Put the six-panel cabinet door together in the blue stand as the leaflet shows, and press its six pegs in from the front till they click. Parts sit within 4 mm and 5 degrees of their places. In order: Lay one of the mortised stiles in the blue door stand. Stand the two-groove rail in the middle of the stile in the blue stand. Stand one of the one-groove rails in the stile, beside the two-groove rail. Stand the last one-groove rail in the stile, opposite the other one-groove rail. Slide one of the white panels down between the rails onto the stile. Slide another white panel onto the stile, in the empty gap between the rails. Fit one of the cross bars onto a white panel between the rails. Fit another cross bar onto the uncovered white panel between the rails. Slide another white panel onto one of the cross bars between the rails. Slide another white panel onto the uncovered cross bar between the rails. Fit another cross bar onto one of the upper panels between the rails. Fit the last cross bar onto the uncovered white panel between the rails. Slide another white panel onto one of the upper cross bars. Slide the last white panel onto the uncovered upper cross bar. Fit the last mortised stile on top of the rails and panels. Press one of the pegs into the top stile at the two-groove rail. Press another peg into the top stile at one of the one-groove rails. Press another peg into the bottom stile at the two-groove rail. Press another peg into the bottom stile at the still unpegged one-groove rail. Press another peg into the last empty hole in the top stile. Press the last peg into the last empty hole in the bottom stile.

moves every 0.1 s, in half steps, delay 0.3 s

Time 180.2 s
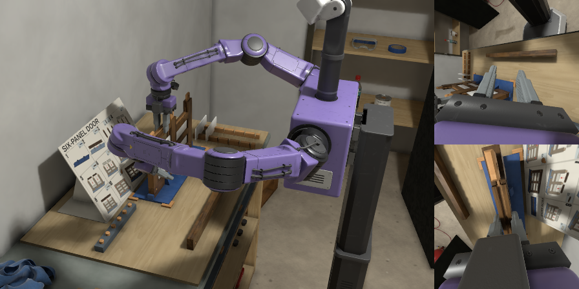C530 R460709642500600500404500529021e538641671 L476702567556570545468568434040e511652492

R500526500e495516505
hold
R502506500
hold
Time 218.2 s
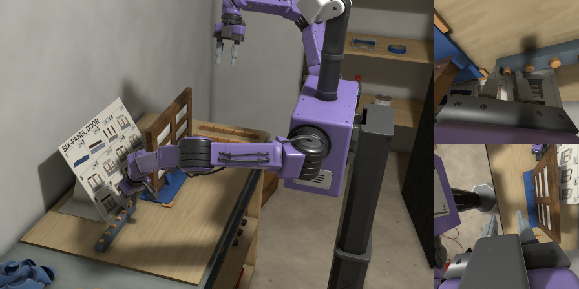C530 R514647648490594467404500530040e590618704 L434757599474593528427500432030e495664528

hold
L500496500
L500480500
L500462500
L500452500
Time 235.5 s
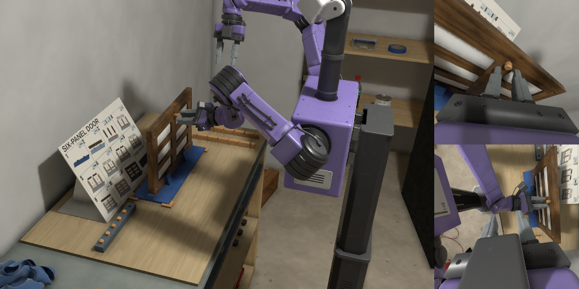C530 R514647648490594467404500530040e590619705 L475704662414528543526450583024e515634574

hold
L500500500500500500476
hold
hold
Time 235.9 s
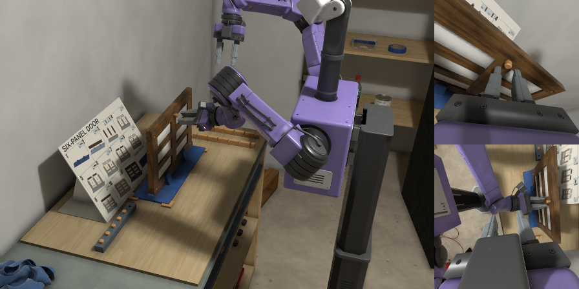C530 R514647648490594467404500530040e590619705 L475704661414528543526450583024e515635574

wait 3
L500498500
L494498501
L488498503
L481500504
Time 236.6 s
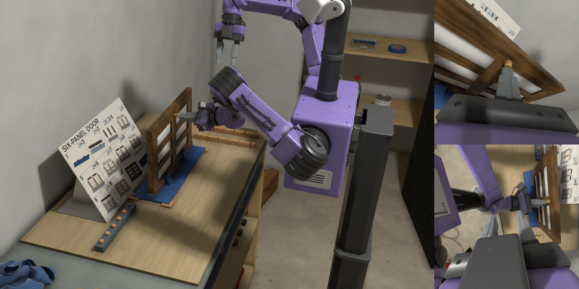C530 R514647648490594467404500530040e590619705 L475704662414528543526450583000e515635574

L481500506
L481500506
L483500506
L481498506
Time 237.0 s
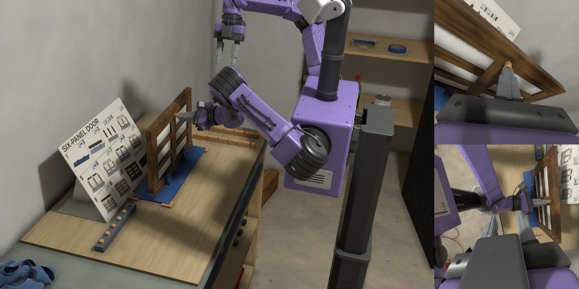C530 R514647648490594467404500530040e590619705 L474704662414528543526450583000e515635574

L477500507
L471502507
L469502508
hold
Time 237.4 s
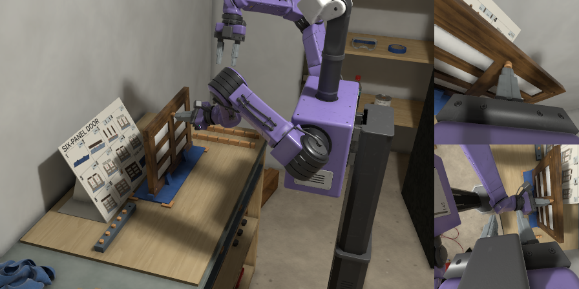C530 R515647648489594467404500530040e590619705 L471704663414528543526450583000e514636574

hold
hold
hold
L502502498
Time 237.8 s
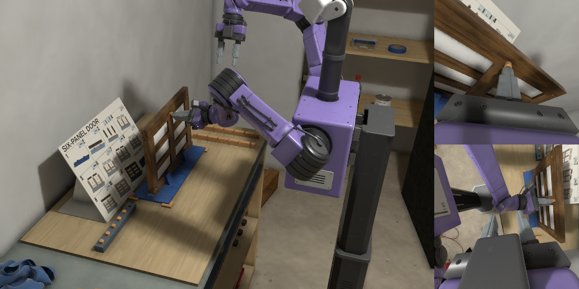C530 R515646647489594467404499530040e590619705 L469704664414528543526450583000e514636574

L521502490e500492496
L538500486e503488494
L555502480502500498500
L574502471505500495500
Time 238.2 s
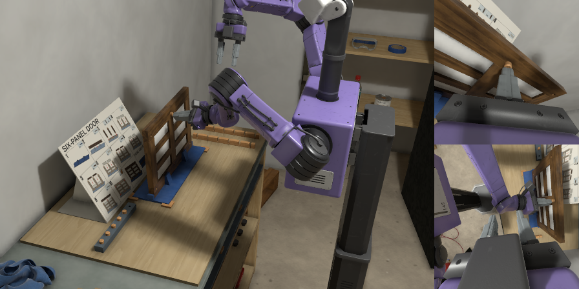C530 R515646648489594467404500530040e590619705 L470704663414528543526450583000e514636574

L584506456508498487500
L577516431515494474500e489476460
L556530404521488458530e470482432
L520544386527482447500e452494399
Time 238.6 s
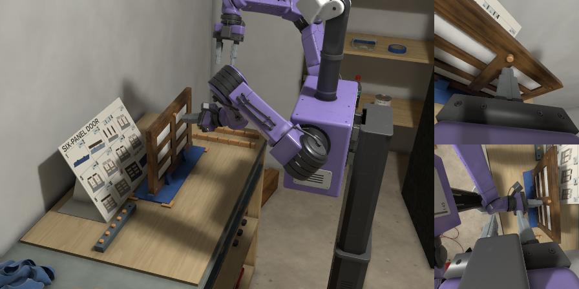C530 R514647648490594467404500529040e590619705 L480705659415529544525448582000e515634573

L486550379530476439500e445504374
L462554381532472433500e445518356
L447552387531466431500e452528345
L436552394529460429500
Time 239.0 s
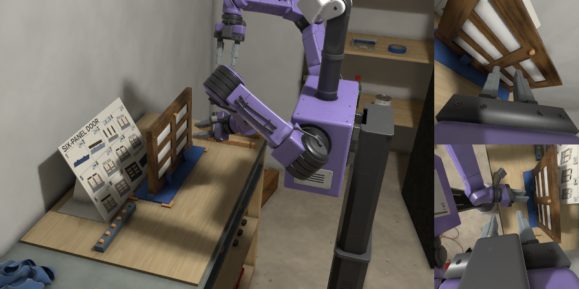C530 R514647648490594467404500530040e590619705 L489710643421545543503434575030e511630563

L428552399527456429500
L421550406523452428500
L416550409519450430500
L411546417514446431500e502530436
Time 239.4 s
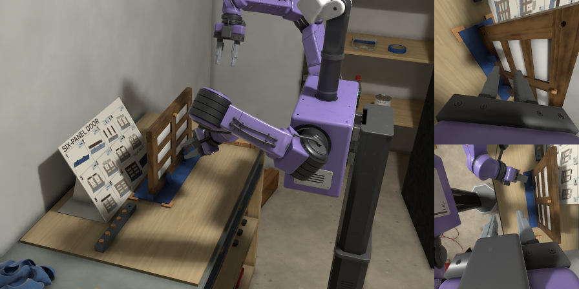C530 R514647648490594467404500530040e590619705 L480720622437567538458429557030e503634536

L409546420510444435500e495538457
L406544428505444438500e489544478
L402546432501444444500e481548504
L398548441498446449500e475556527
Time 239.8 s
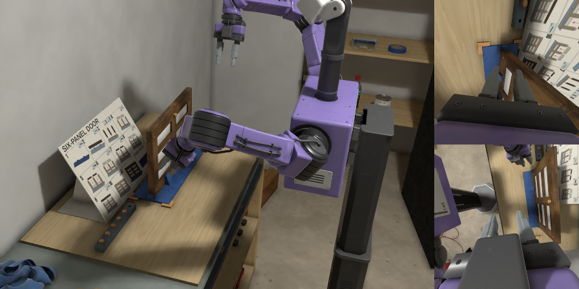C530 R514647648489594467404500530040e590619705 L465729606460586531417452528030e503640518

L397552449495450455500e470562549
L405560466494460463500e470570567
L418568480493468473500e475576576
L444566493496482485500
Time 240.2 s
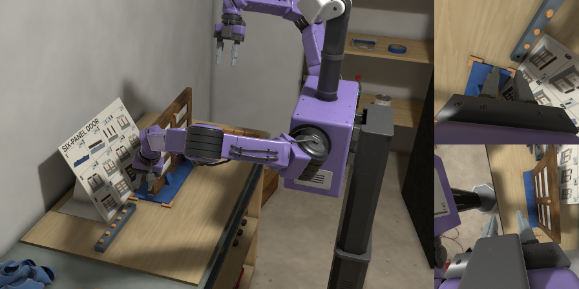C530 R514647648489594467404500530040e590619705 L446737593483596522401484495030e499649517

L470554498499490494500
L490532499
L498514500
hold
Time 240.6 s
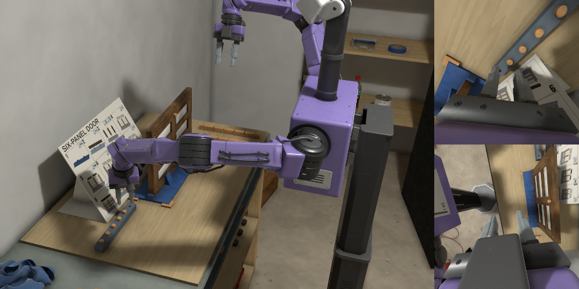C530 R514647648490594467404500530040e590619705 L433749590496598517402500478030e495662529

hold
hold
hold
hold
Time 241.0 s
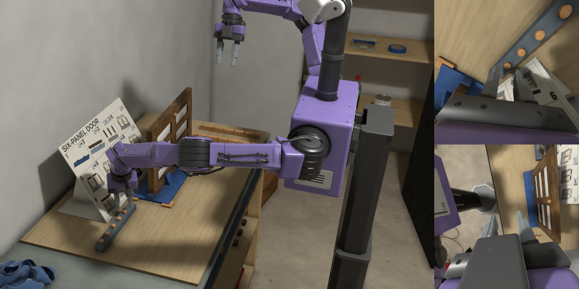C530 R514647648490594467404500530040e590619705 L432752589496598517403500477030e494666531

L500514498
L500528500
L500536500
L500530500
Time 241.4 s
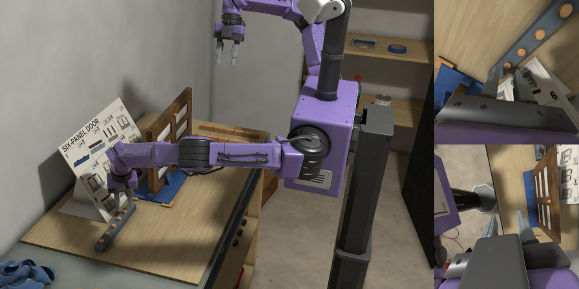C530 R514647648490594467404500530040e590619705 L432752590496598517403500477030e494665531

L498518500
hold
hold
L500498500498500502470
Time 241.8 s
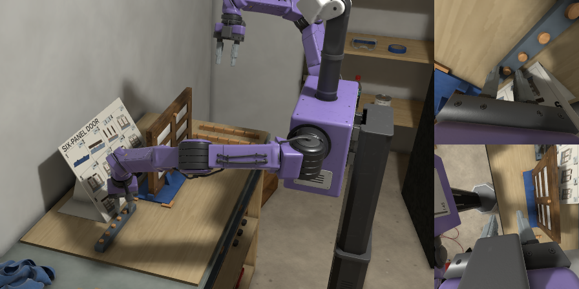C530 R514647648490594467404500530040e590619705 L432758590496598517403500477030e494668533

hold
hold
hold
L500496500
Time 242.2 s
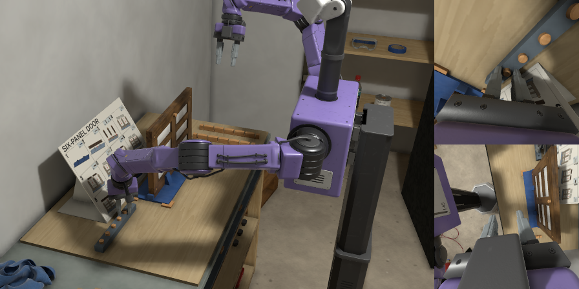C530 R514647648490594467404500530040e590619705 L432758590496599516403499477013e494669533

L500480500
L500464500
L502454500
L500456500
L500470498
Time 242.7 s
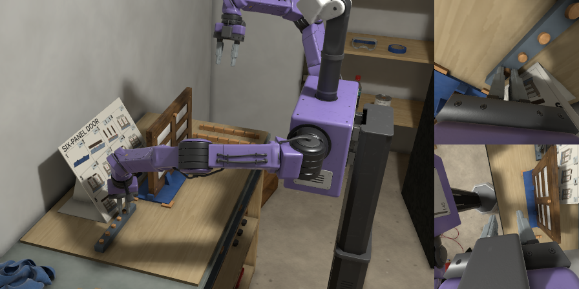C530 R514647648490594467404500530040e590619705 L432757590495599516403499477014e494668533

hold
L500498500
hold
hold
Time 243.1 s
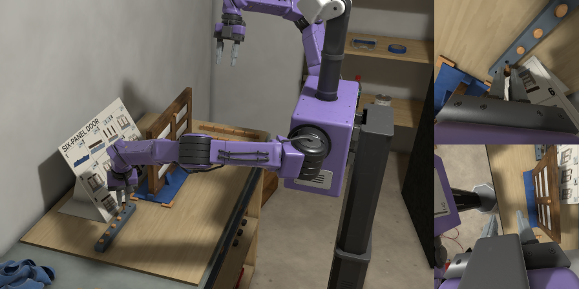C530 R514647648490594467404500530040e590619705 L432750590495599516403499477014e494663531

L504472502501510506500
L509446505502522516500e507466463
L525424513502542534500
L542424521500558550500
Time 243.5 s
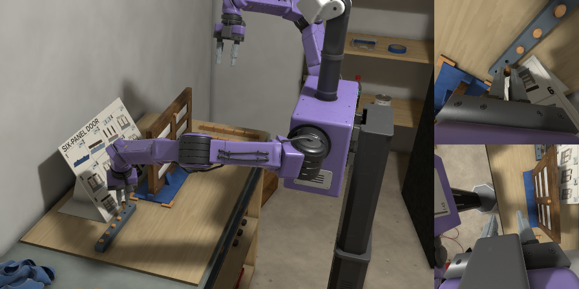C530 R514647648490594467404500530040e590619705 L432750590495599516403499477014e494663531

L553428529495570560500
L557440531490572563500e528440449
L557448531482570566500e524452467
L555454531478568568500e521460476
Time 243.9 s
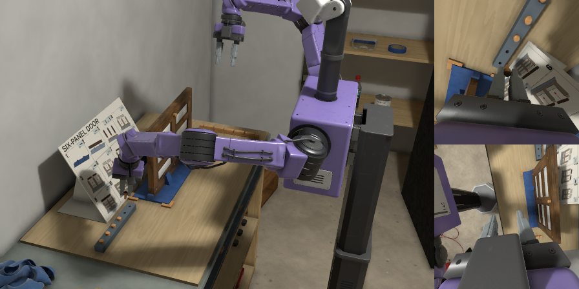C530 R514647648490594467404500530040e590619705 L435738592481596519402481499014e497654522

L553454531471564569500e517464492
L551454528465560570500e512472501
L553454531461554572500e506474519
L553452531457550573500e500476530
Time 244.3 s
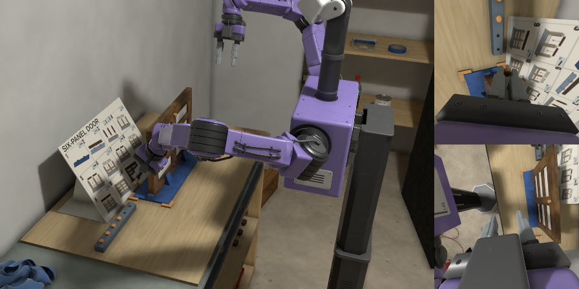C530 R514647648490594467404500530040e590619705 L445728597453584525427446542014e502644515

L555452531453546575500e500472550
L555450531447540574500e499470570
L558448533443534574500e503466593
L560444539441528573500e507466610
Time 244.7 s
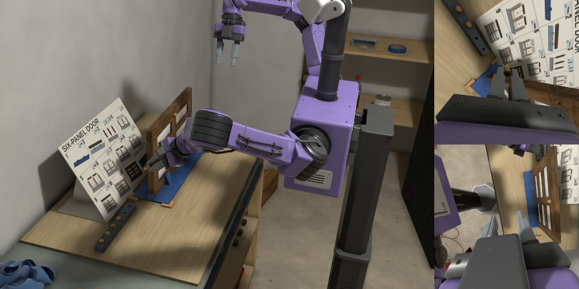C530 R514647648490594467404500530040e590619705 L455720602429565529475439575014e503639517

L543442547441522571500e514472619
L520446553446514564500e517480611
L486462547462506544500
L466480532481502522500
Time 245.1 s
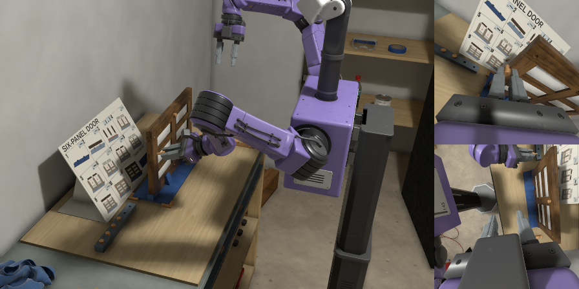C530 R514647648490594467404500530040e590618705 L466710608412538530517467593014e504632531

L466496512
L482500502
hold
hold
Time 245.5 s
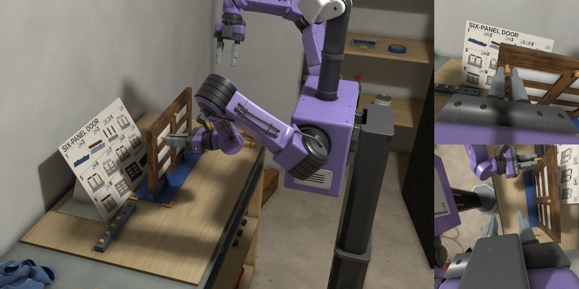C530 R514647648490594467404500530040e590619705 L466703617406518528529500596014e506630547

hold
L492500503500500502500
L483500504
L479500504
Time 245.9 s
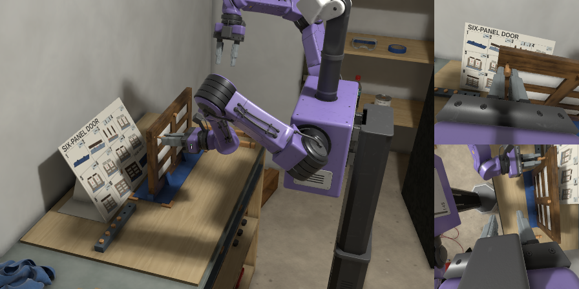C530 R514647647490594467404500530040e590619705 L464703617406518528529500596014e506630547

L481500504
L485500504
L487500505
L487500505
